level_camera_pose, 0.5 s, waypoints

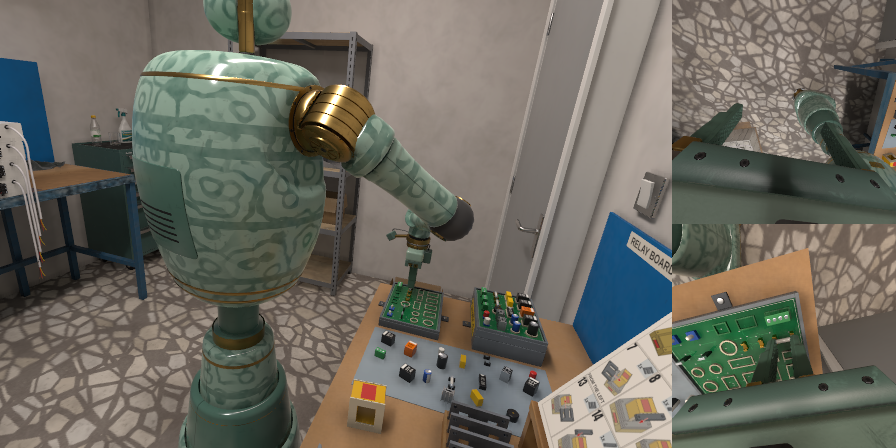R 271 501 979, 1 100 1, 33 -1 94, 19. L -306 115 1309, 0 100 -1, 77 -1 -64, 110. Base. Camera 554, 2 32 95, 100 -7 0
R568625495501600501533499594019 L423529577500600499577499436110 B500500500

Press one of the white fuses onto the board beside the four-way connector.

R568626495501600501533499594000
